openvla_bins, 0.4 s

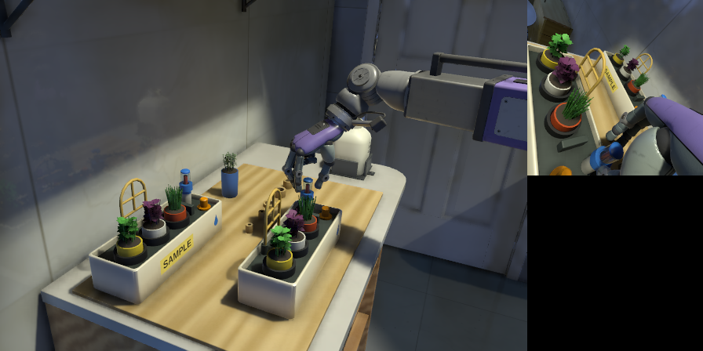R 92 17 906, -6 91 42, -96 6 -27, 31, tips 14 25 122, 24 71 123, 6 71 123, -9 30 74, -18 31 65. Camera 519, 3 -91 -41

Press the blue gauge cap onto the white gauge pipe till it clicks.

132 77 104 126 156 139 84 128 128 128 128 128 128 128 128 128 128 128 128 128 129 129
